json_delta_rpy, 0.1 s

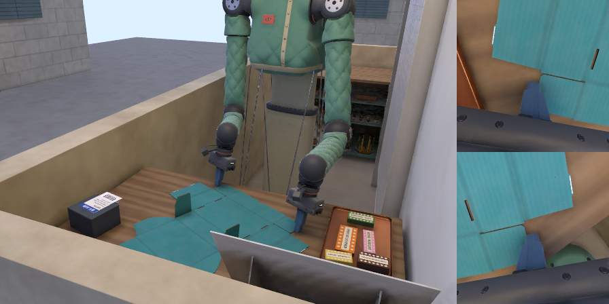R 669 14 14, 19 -7 -98, -31 -95 1, 0. L 796 401 15, 20 -6 -98, -31 -95 0, 0. Base. Camera 1795 709 709, -80 -46 -39, -51 86 2

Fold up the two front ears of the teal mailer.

{"right": {"position": {"x": 0.5, "y": 0.8, "z": 2.3}}, "left": {"position": {"x": 0.2, "y": 0.1, "z": 2.5}}}
